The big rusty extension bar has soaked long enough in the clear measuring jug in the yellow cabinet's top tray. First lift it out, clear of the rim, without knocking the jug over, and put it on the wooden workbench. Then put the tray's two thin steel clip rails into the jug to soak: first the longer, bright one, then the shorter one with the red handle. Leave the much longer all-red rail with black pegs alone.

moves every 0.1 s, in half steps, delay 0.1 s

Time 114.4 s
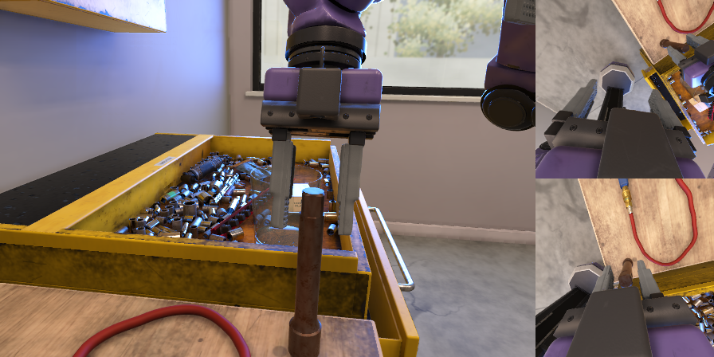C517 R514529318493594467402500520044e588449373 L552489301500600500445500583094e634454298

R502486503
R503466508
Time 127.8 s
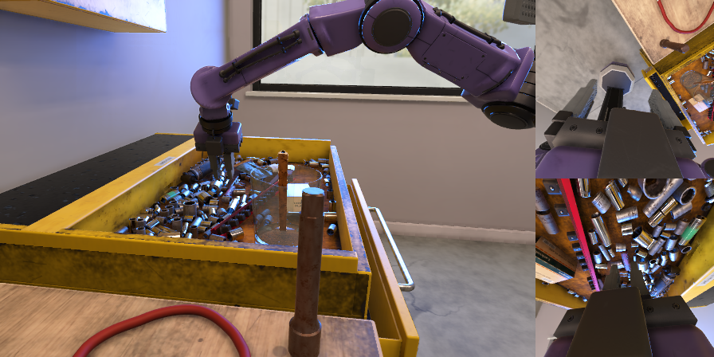C517 R480556446505592539401500512022e552475401 L552489301500600500445500583094e634454298

hold
hold
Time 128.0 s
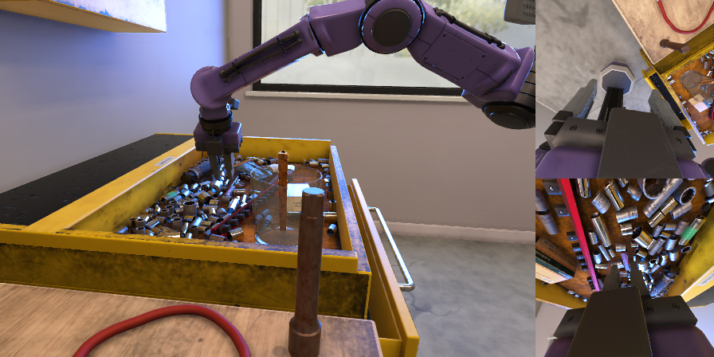C517 R480556446505592539401500512022e552475401 L552489301500600500445500583094e634454298

R502506506504500499500
R503514515511500498500
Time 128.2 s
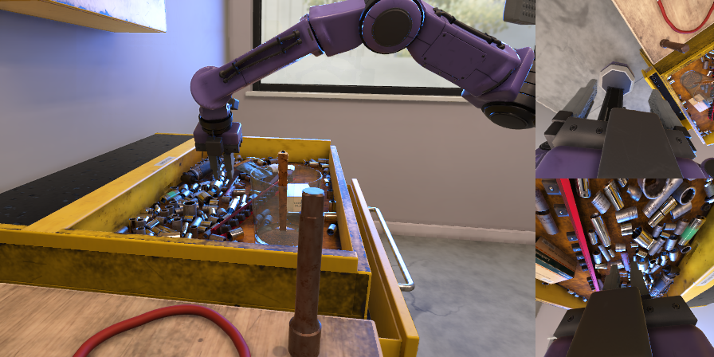C517 R480556446505592539401500512022e552475400 L552489301500600500445500583094e634454298

R505528533521500499500
R505540544528500496500
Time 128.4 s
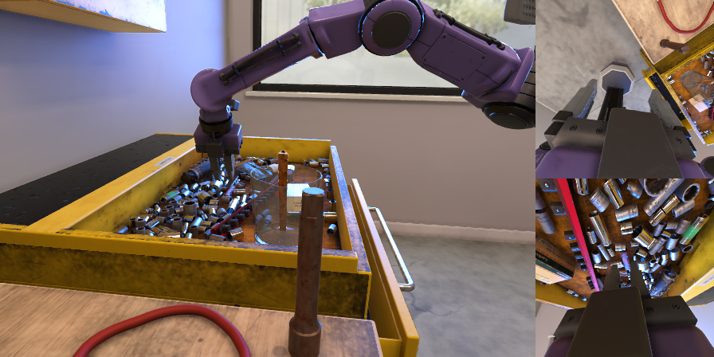C517 R480557448505591541401500512022e551476400 L552489301500600500445500583094e634454298

R507548548529500498500
R506550542527500497500
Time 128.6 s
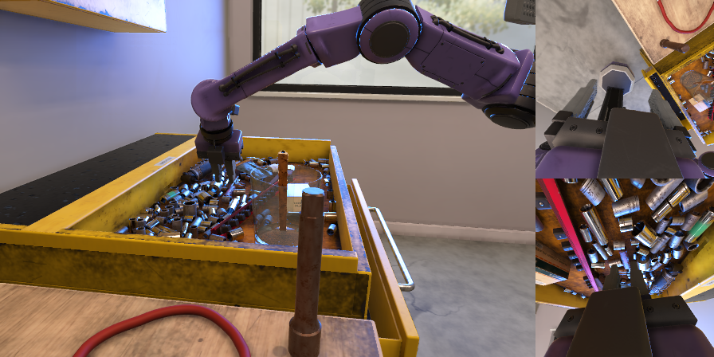C517 R480561451506587548401500512022e550479399 L552489301500600500445500583094e634454298

R504548528518500498500e489550483
R503544515
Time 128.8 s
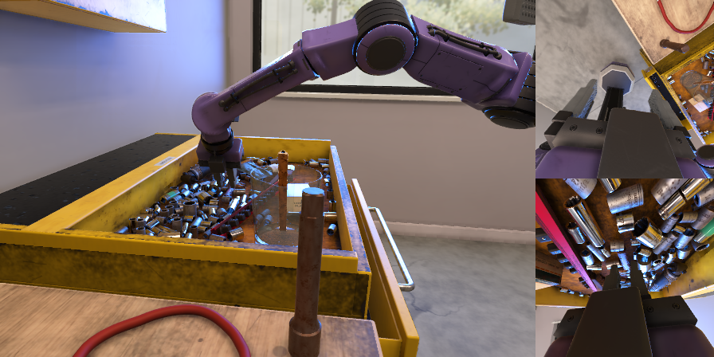C517 R481565455507584555401500512022e549483397 L552489301500600500445500583094e634454298

R501536504
R500524500
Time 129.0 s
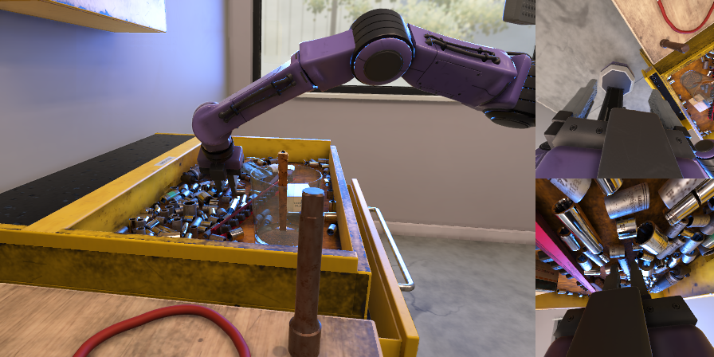C517 R481568456507582557401500512022e548487396 L552489301500600500445500583094e634454298

R500514500
hold
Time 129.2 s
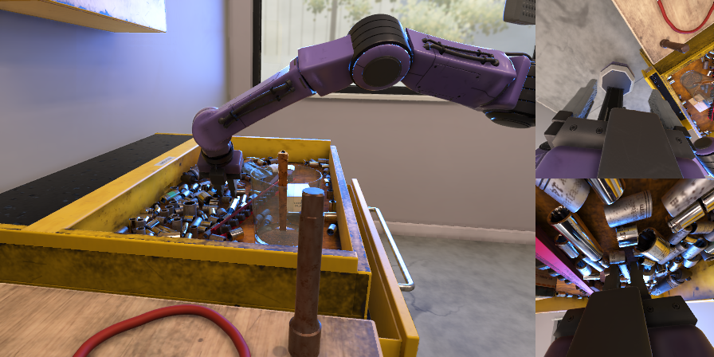C517 R481570456507582557401500512022e547489396 L552489301500600500445500583094e634454298

hold
R502500499500500500479
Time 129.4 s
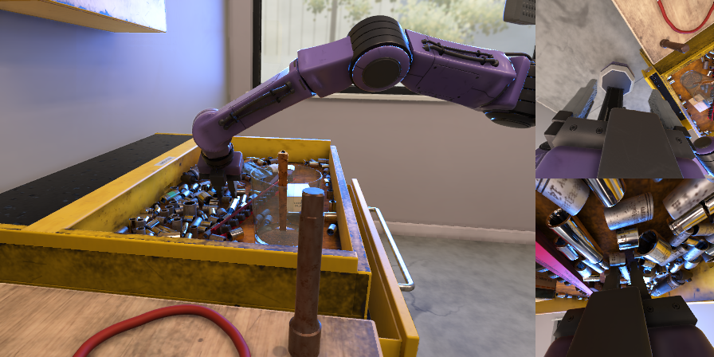C517 R481571456507582557401500512022e547490396 L552489301500600500445500583094e634454298

hold
hold
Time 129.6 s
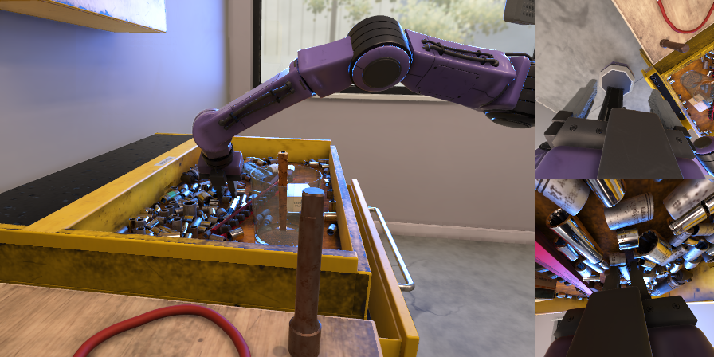C517 R481571456507582557401500512016e547490396 L552489301500600500445500583094e634454298

hold
hold
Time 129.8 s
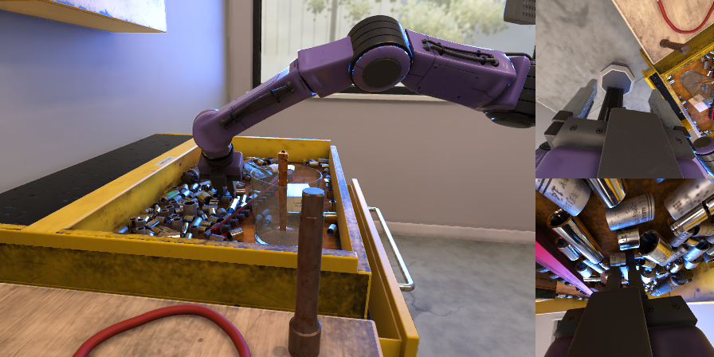C517 R481571456507582557401500512016e547490396 L552489301500600500445500583094e634454298

hold
R500490500
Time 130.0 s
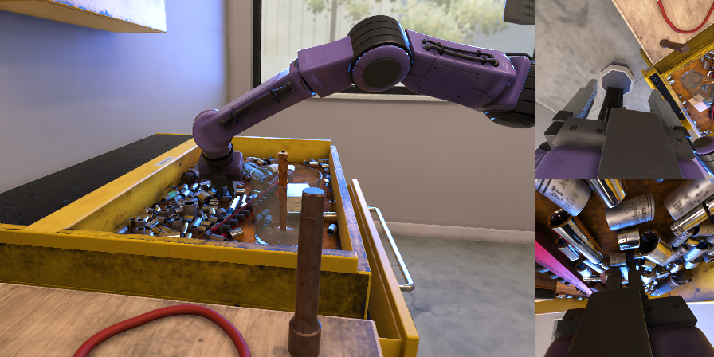C517 R481571456507582557401500512016e547490396 L552489301500600500445500583094e634454298

R500476500
R502450496498500501500
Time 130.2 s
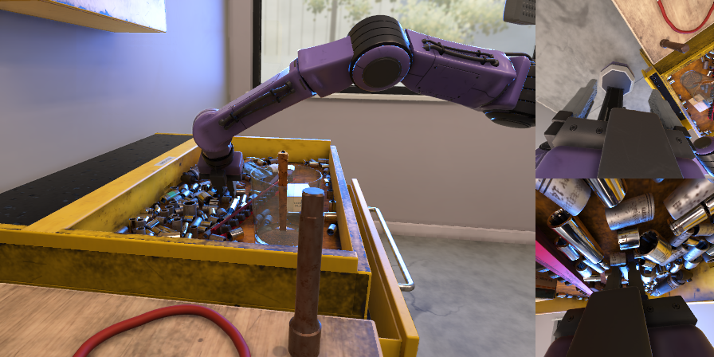C517 R481570456507582557401500512016e547490396 L552489301500600500445500583094e634454298

R504426488496498501500
R512404471488498500500
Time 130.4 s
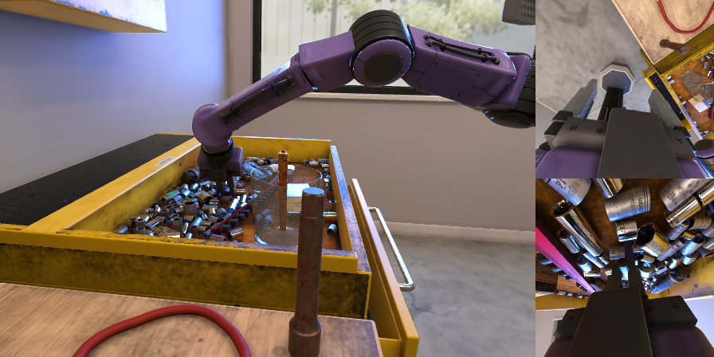C517 R481567455507582556401500512016e548488396 L552489301500600500445500583094e634454298

R520392454481498500500
R527386432472500501500
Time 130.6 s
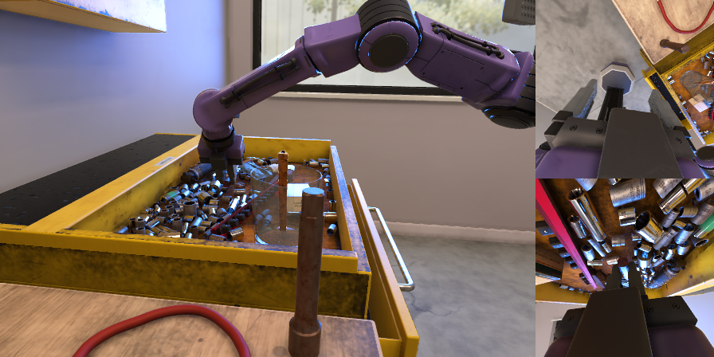C517 R481559453506584554401500511016e550482395 L552489301500600500445500583094e634454298

R534384416465498501500e557394499
R537384407460498500500
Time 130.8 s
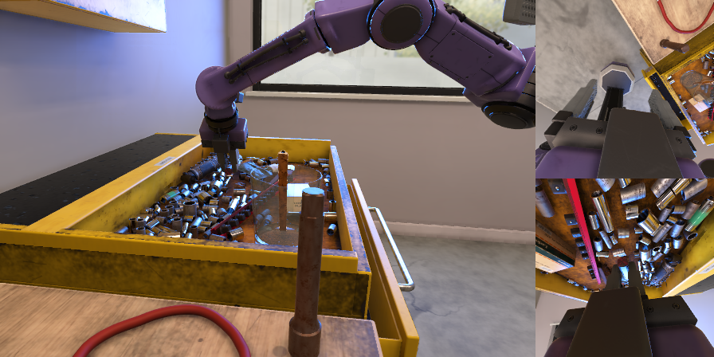C517 R484550448505588547401500511016e553474395 L552489301500600500445500583094e634454298

R540384400457498500500
R539384398457498500500
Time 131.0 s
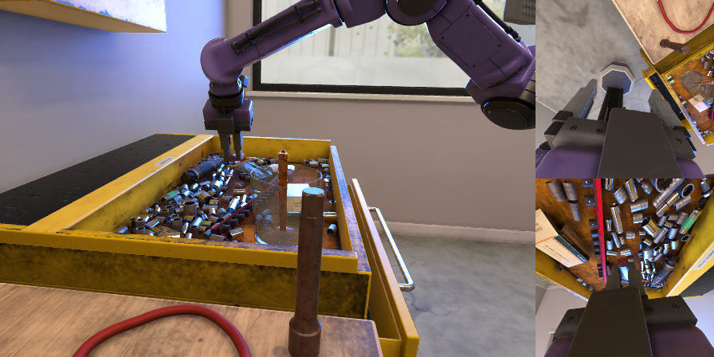C517 R486541441505593538400501510016e558465395 L552489301500600500445500583094e634454298

R539384398457498500500
R541384397455498501500
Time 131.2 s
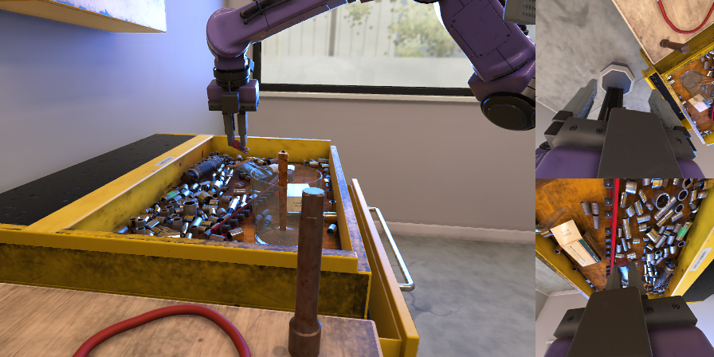C517 R490532433504596527400502509016e564458396 L552489301500600500445500583094e634454298

R539382396455498501500
R542388392455498501500e564446525
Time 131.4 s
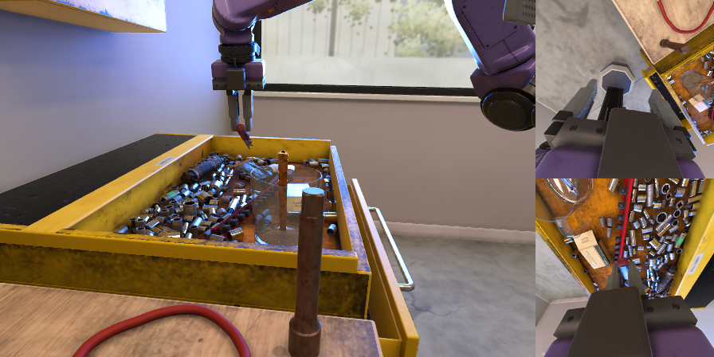C517 R493523425504599515400503508016e569452398 L552489301500600500445500583094e634454298

R542396389455498501500e559454521
R543410383455498501500
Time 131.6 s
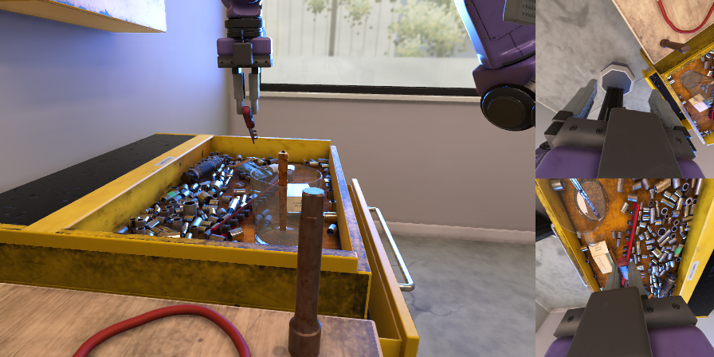C517 R496514417503600503400503508016e575447401 L552489301500600500445500583094e634454298

R546424377455498501500
R551442369457496500500
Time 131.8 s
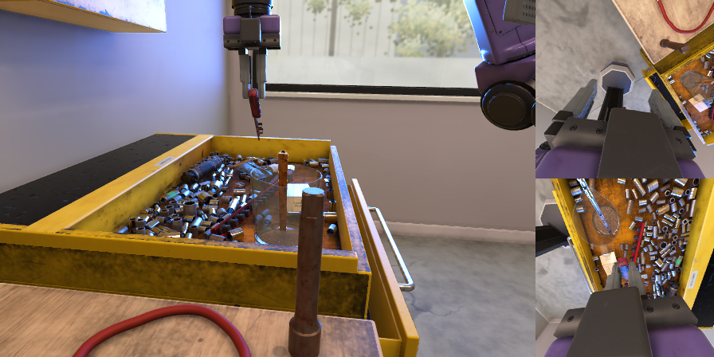C517 R499507408503600491400503507016e579443402 L552489301500600500445500583094e634454298

R553458365458496501500
R554474367460498500500e552476502
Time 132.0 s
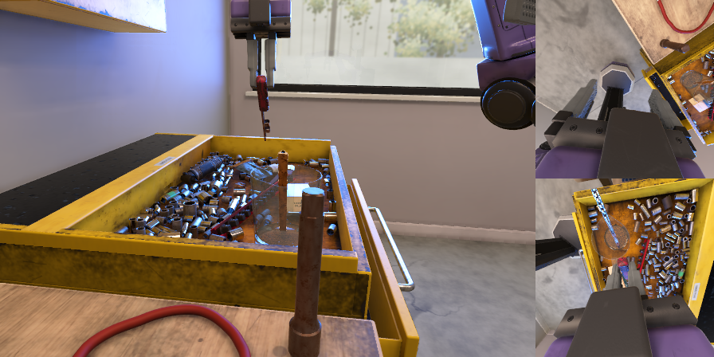C517 R503503398503598480400504505016e584441404 L552489301500600500445500583094e634454298

R551484376462498501500e547480498
R541492402471498500500
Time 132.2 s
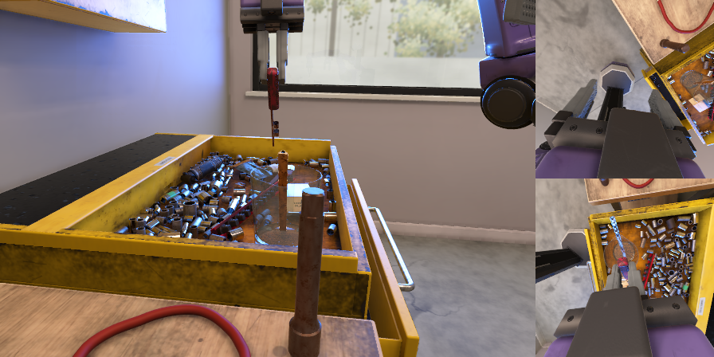C517 R508501387503595470400504504016e589438404 L552489301500600500445500583094e634454298

R528496429478498500500
R514498460
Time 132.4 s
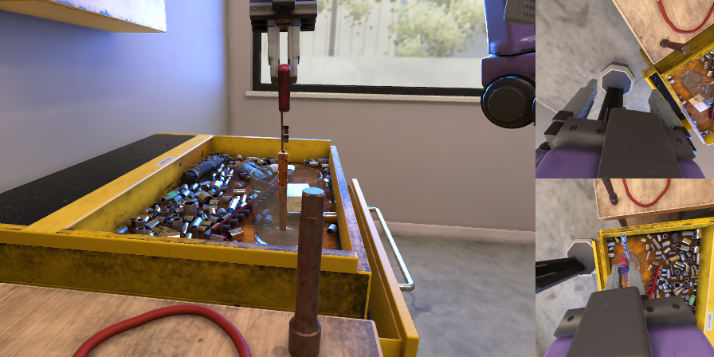C517 R511500379503593462400504503016e592437404 L552489300500600500445500583094e634454298

hold
hold
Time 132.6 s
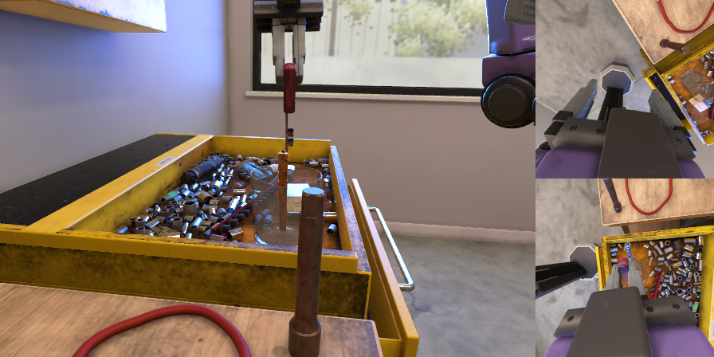C517 R512500376503591459400504503016e593437404 L552489300500600500445500583094e634454298

hold
hold
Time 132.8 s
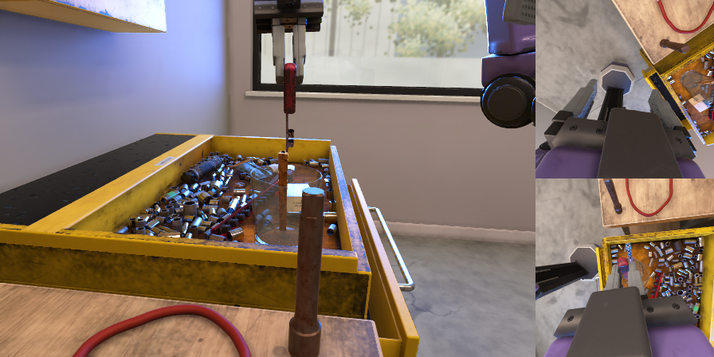C517 R512500376503591459400505503016e593437404 L552489301500600500445500583094e634454298

R501512502
R502528503
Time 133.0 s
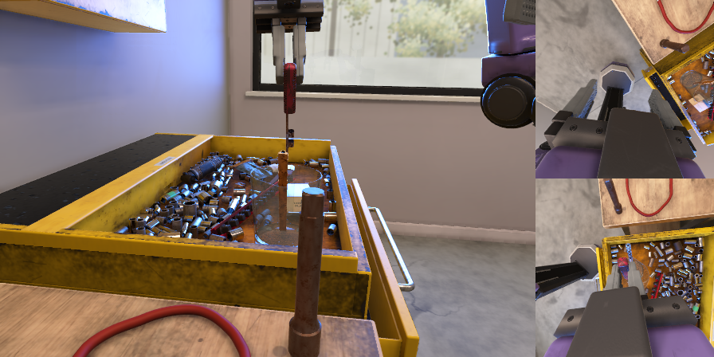C517 R512500376503591458400505503016e593437404 L552489301500600500445500583094e634454298

R505560508
R508586512
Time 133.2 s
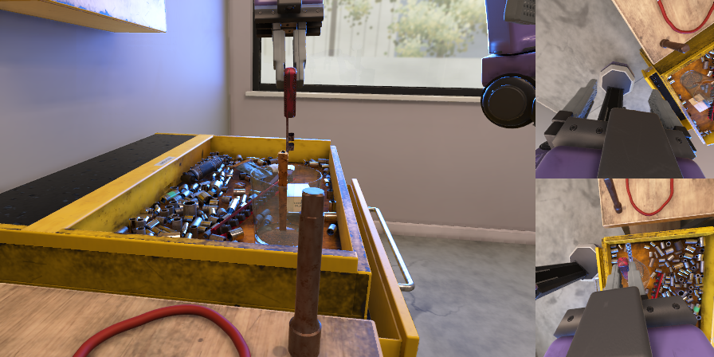C517 R512502376503591458400505503016e593437404 L552489301500600500445500583094e634454298

R511610517e481508493
R510620520e473510491
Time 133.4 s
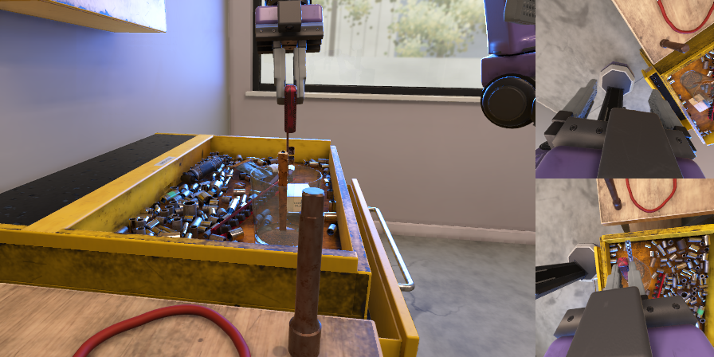C517 R513509377503591458400505503016e592437404 L552489301500600500445500583094e634454298

R510620520e468514492
R510612515500502500500e466516496
